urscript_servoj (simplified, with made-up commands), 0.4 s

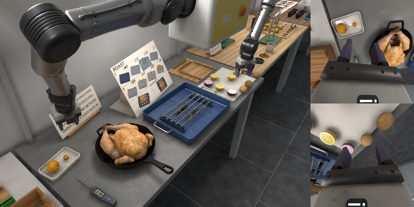R joints -49 82 -43 115 -6 -30 127, 0 -464 126, 0 1 -100, -61 -79 -1, 66. L joints 19 95 -77 112 48 -19 34, 266 533 230, 30 -6 -95, -22 -98 0, 50. Torso joints 582. Base. Camera -490 858 875, 54 -60 -60, -74 -67 0
right: servoj([-0.8626, 1.4302, -0.7497, 2.0059, -0.1011, -0.5185, 2.2172])
right: rq_move(76)
left: servoj([0.3312, 1.6634, -1.3441, 1.9595, 0.8383, -0.3333, 0.5862])
left: rq_move(120)
set_torso([0.582])
set_base([0.000, 0.000, 0.0000])

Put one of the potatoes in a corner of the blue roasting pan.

right: servoj([-0.8698, 1.5263, -0.8701, 1.8682, -0.4998, -0.3677, 2.5250])
left: servoj([0.3313, 1.6631, -1.3447, 1.9583, 0.8371, -0.3329, 0.5870])
set_base([0.000, 0.000, -0.0004])
